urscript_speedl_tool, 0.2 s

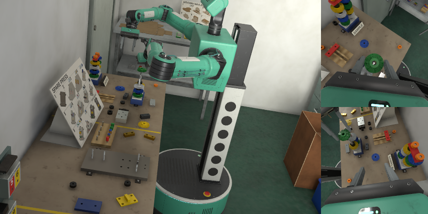R -91 738 2155, -5 82 -58, -100 0 10, 60. L 13 775 1960, -23 82 52, 92 0 39, 58. Base. Camera 1771, 7 46 89, 99 -15 0

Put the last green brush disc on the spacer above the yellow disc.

speedl(in_tool([0.000, 0.000, 0.000, 0.00, 0.00, 0.00]), a=5) # right
rq_move(115) # right
speedl(in_tool([-0.051, 0.001, 0.073, 0.01, 0.00, -0.02]), a=5) # left
rq_move(144) # left
set_base([0.000, 0.000, 0.00])
